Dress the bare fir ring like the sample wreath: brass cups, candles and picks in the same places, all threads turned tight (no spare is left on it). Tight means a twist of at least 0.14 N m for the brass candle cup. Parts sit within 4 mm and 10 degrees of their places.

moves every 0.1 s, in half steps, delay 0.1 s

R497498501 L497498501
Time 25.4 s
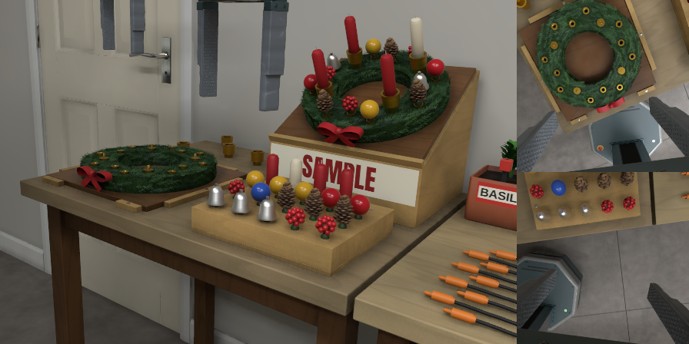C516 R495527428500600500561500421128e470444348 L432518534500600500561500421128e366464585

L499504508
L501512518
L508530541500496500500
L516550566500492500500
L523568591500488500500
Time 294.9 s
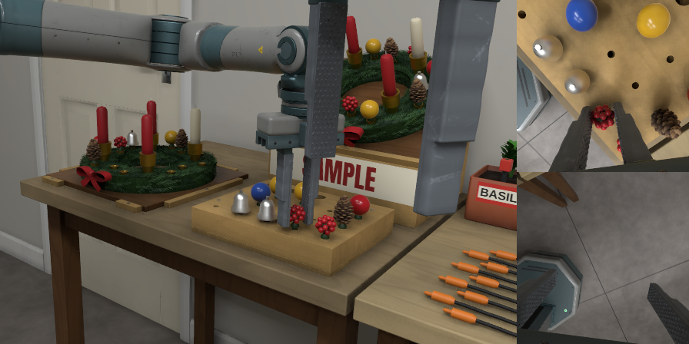C516 R522527340500600500538500408128e476444269 L519576450500600500592500540030e460511511

L497428501
L497420503
L483408514
L464404532
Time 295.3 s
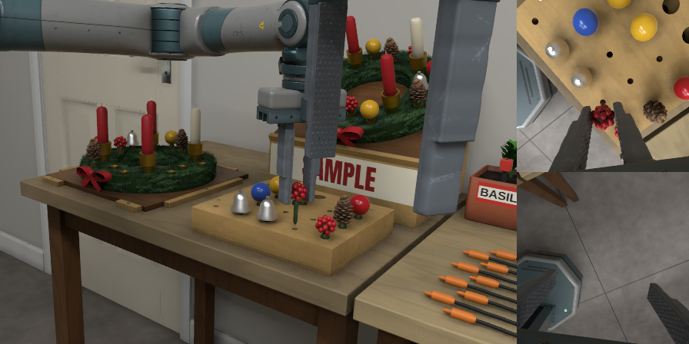C516 R522527339500600500538500408128e476444269 L519565450500600500592500540030e460505511

L435414556
L408436577500498500500
L388464592
L379482599499496502500
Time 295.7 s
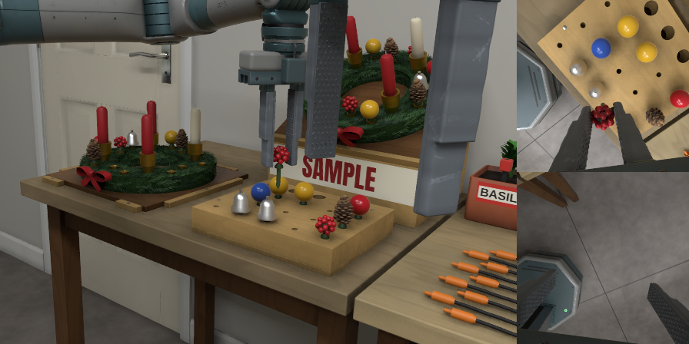C516 R522527340500600500538500408128e476444269 L508554460501600500591499541030e451499522

L374494601499496502500
L372500600
L368502599501496503500
L366502598501496503500
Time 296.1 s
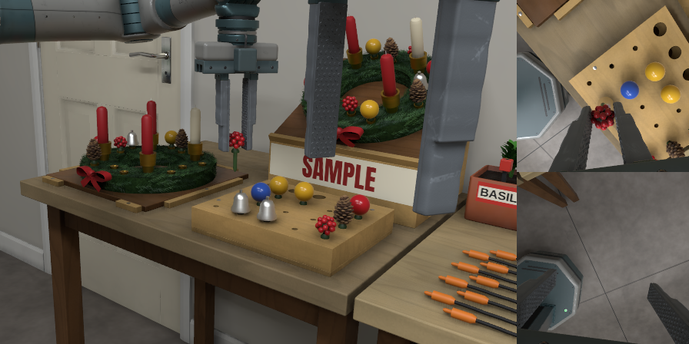C516 R522527340500600500538501408128e476444269 L492553473501600499591499542030e438500534

L365502595e358504581
L365502595499496502500e352502572
L364502593499496502500e344498564
L364502593
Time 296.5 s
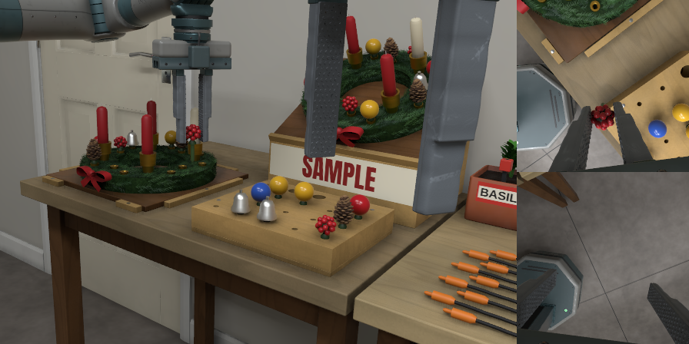C516 R522527340500600500538500408128e476444269 L472554487501600500590499544030e416500547

L364500593501496503500
L367500596
L372500600501496503500
L376502605
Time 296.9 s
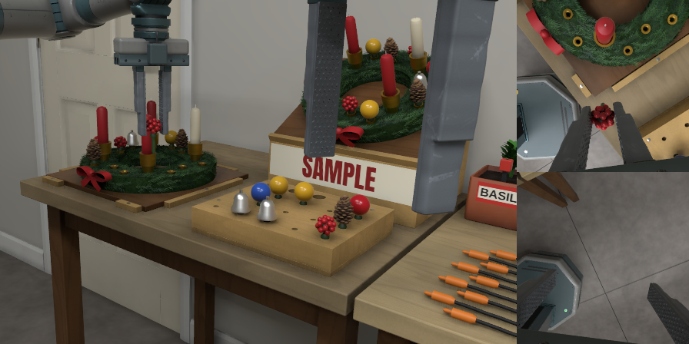C516 R522527340500600500538500408128e476444269 L449554504500600500589500546030e383501556

L386504613500496500500
L395514617500496500500
L413536612
L432558599
